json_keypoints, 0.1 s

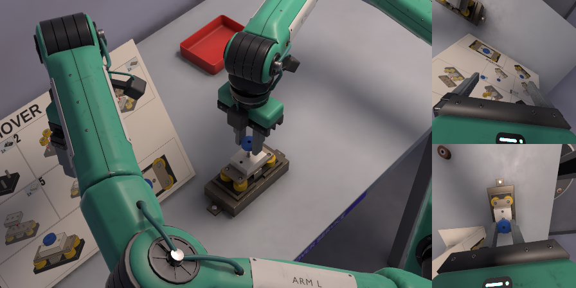R 472 -25 122, 0 0 -100, -96 27 0, 28. L 661 182 251, 0 0 -100, 0 100 0, 110. Camera 172 745 1073, 28 -59 -76, -91 -42 -1
{"right": {"points": [472.5, -24.8, 241.8, 495.6, -31.2, 121.8, 449.3, -18.2, 121.8]}, "left": {"points": [661.1, 181.5, 370.9, 660.9, 246.5, 250.9, 660.9, 116.5, 250.9]}}

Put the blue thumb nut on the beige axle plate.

{"right": {"points": [473.2, -24.6, 235.3, 491.4, -29.7, 115.3, 454.7, -19.5, 115.4]}, "left": {"points": [661.1, 181.5, 370.9, 660.9, 246.5, 250.9, 660.9, 116.5, 250.8]}}
